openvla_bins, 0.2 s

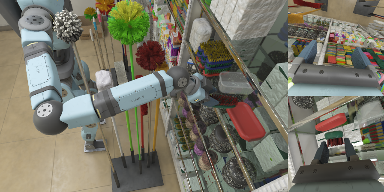R 244 3 725, 79 36 49, 5 -85 53, 43. L -21 -567 851, 1 60 80, -17 -79 59, 94. Camera 1973, 0 -60 -80

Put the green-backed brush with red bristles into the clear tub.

145 105 145 123 126 122 101 128 128 128 128 128 128 255
